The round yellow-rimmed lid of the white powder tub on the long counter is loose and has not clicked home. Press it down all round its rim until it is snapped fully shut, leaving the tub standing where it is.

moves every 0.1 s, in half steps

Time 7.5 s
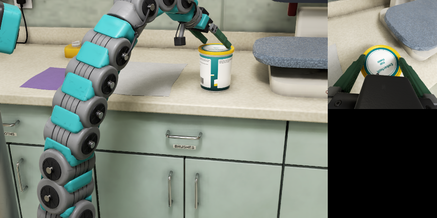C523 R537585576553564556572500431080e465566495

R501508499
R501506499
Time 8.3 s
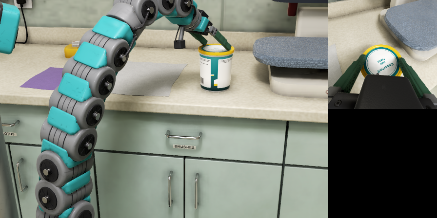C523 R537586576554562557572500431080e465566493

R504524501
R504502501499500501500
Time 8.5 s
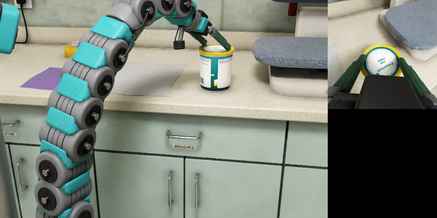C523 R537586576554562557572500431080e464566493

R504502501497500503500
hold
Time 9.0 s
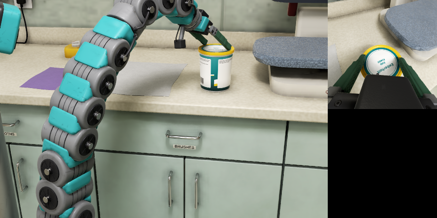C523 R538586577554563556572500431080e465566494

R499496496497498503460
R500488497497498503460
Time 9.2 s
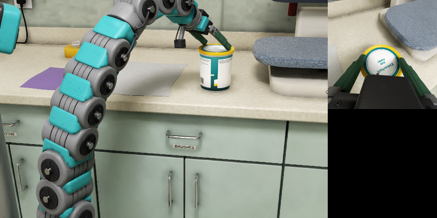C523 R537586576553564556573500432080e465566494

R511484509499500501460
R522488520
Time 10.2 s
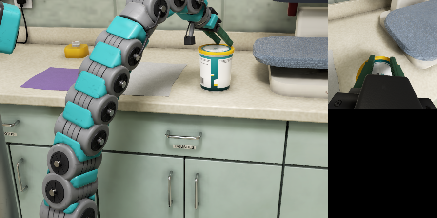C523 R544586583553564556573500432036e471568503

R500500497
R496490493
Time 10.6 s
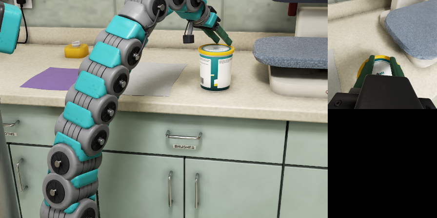C523 R542584582552564556573500432036e470568502

R450486446
R447498443
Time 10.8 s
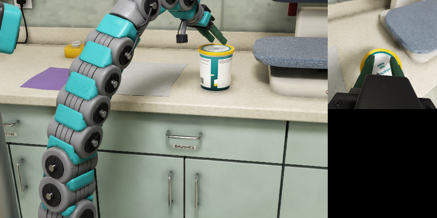C523 R539583578553564556573500432036e465566495

R461506454
R476514473
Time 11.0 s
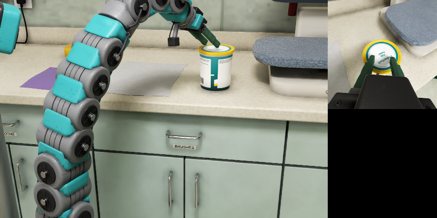C523 R532584571553564556573500431036e460564488

R490516490
R499518499
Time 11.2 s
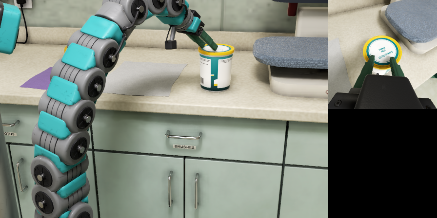C523 R531586570553564556573500432036e459565486

R501512499
R503512500
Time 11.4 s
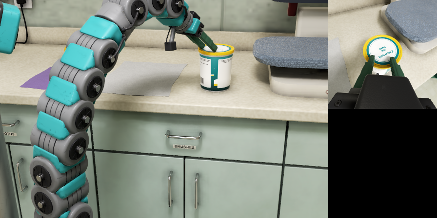C523 R531586569553563556573500432036e459565486

hold
hold
hold
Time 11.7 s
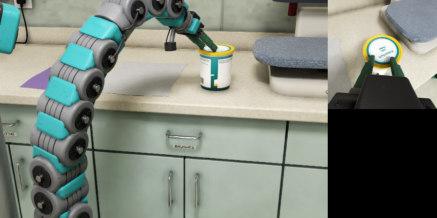C523 R531586570553563556573500432036e459565486

R500498497
R496484493497500503540
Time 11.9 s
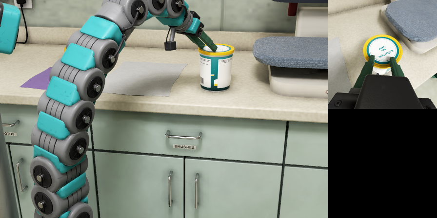C523 R531585569553564556573500432036e459565486

R486462483499500501540
R475450471500500500540
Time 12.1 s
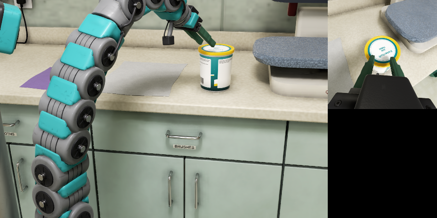C523 R529582568552564556573500432036e458564486

R465452458500500500540
R460462453500500500536
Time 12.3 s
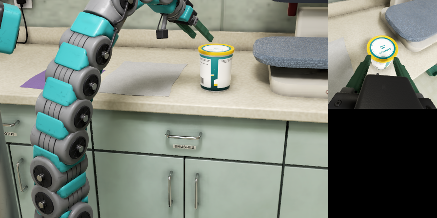C523 R524576563553564556573500432058e456562484

R462474458
R472486468
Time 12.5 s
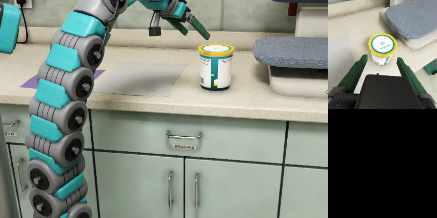C523 R521574559553564556573500432071e452561480

R489496483
R499500493
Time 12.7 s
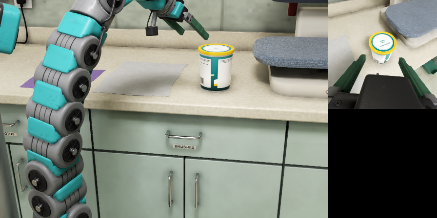C523 R519573557553564556573500432080e451561478

R501500499
hold
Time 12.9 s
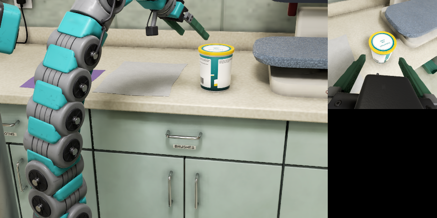C523 R519573557552564556573500432080e451561478

hold
hold
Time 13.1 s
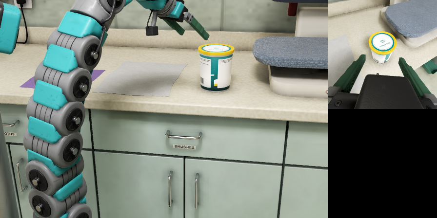C523 R519573557552564556573500432080e451561478

R501500499
hold
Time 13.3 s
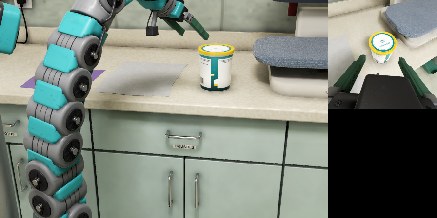C523 R519573557552564556573500432080e451561478

R501500499
hold
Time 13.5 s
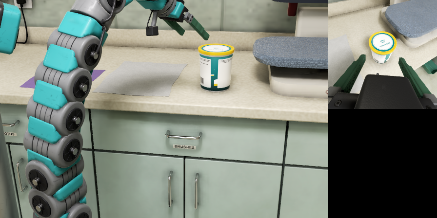C523 R519573557552564556573500432080e451561478

hold
hold
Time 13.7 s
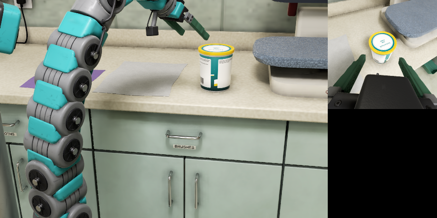C523 R519573557552564556573500432080e451561478

done
